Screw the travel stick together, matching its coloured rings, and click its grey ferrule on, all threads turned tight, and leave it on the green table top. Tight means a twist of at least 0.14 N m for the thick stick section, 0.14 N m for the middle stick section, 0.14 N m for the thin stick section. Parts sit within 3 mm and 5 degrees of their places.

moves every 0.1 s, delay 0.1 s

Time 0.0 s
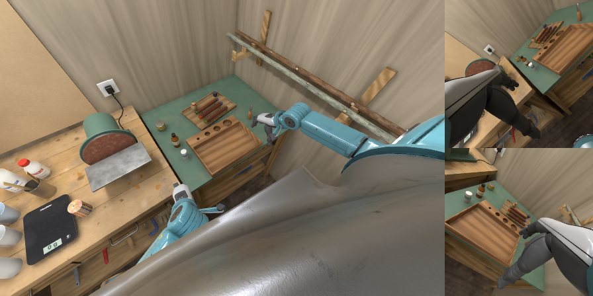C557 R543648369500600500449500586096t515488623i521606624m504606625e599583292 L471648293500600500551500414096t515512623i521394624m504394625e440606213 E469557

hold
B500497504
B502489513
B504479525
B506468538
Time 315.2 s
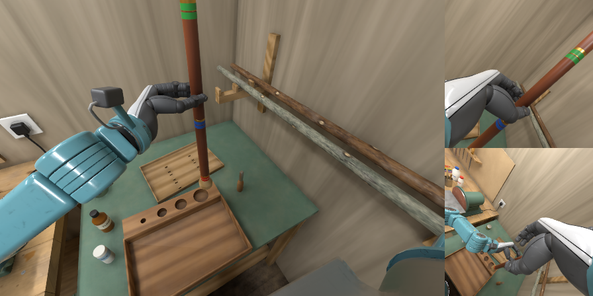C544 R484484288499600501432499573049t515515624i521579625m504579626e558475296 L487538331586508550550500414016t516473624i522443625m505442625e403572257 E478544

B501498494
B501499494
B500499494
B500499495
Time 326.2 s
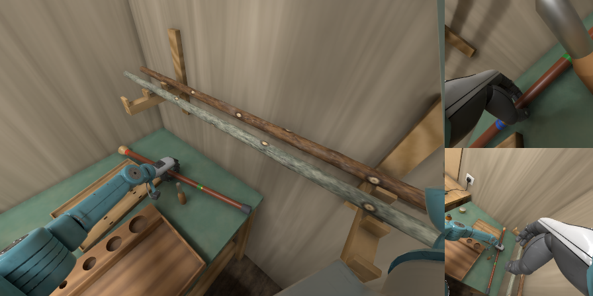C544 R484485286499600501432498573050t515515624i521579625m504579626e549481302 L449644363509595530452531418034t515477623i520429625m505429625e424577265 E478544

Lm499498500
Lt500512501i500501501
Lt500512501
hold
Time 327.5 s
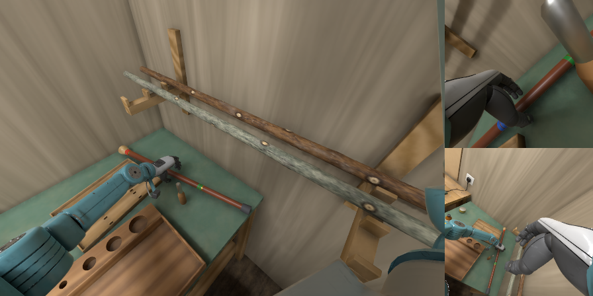C544 R484485286498600501432498573050t515515624i521579625m504579626e549481302 L449643363509595530452530418049t515488624i521425626m504424625e423577265 E478544

L500476500t500498500
L501469500t500491500
L501461500t500490500
L500456499
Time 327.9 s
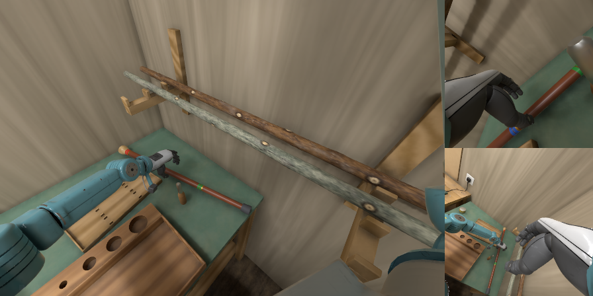C544 R484485286498600501432498573050t515515624i521579625m504579626e549481302 L449630363509595530452531418046t515485625i521425626m504424625e412570265 E478544

L500456499e478475500
L500462499e484478501
L500473500t500499500
L500484500
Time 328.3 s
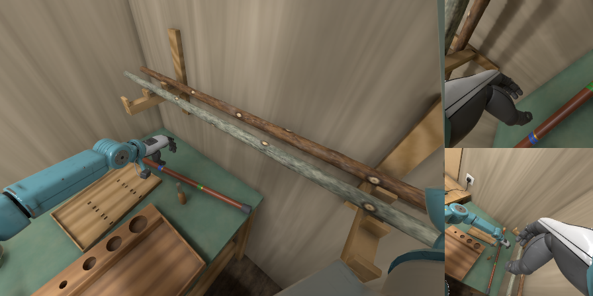C544 R484485286498600501432498573050t515515624i521579625m504579626e549481302 L449614363509595530452531418043t515482624i521425626m504424625e405561265 E478544

L501492500
hold
L500500500
hold
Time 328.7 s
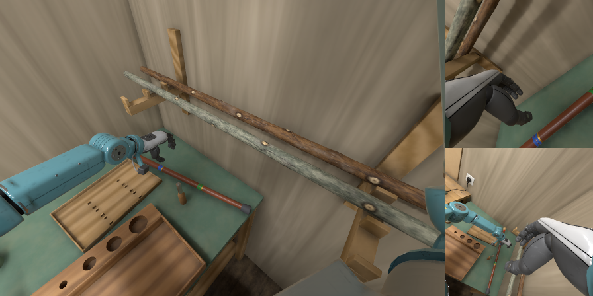C544 R484485286499600501432498573050t515515624i521579625m504579626e549481302 L449612363509595530452531418043t515482625i521425626m504424625e404560265 E478544

hold
hold
hold
hold
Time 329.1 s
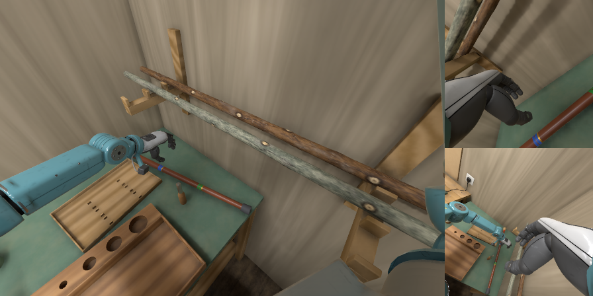C544 R484485286499600501432498573050t515515624i521579625m504579626e549481302 L449612363509595530452531418043t515482625i521425626m504424625e404560265 E478544

hold
hold
hold
hold
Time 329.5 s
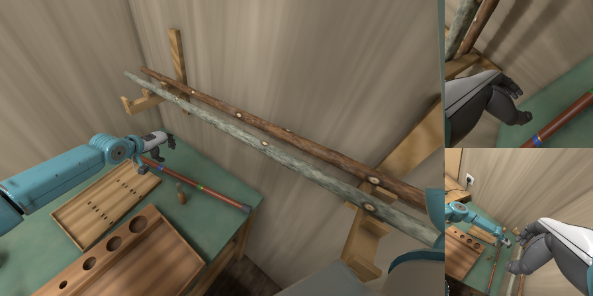C544 R484485286499600501432498573050t515515624i521579625m504579626e549481302 L449612363509595530452531418043t515482625i521425626m504424625e404560265 E478544

done
